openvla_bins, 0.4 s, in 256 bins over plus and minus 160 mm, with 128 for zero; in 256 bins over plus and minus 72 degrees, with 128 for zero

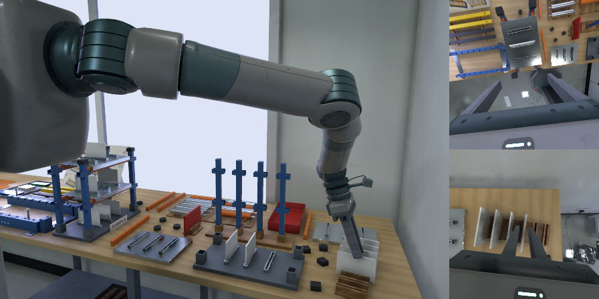R 395 304 900, 30 95 -2, -50 14 -85, 25. L -593 -158 1150, 0 99 16, 94 5 -35, 128. Base. Camera 1342, 0 -99 -17

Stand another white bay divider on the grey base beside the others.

128 142 130 129 128 128 51 128 128 128 128 128 128 255 128 128 128
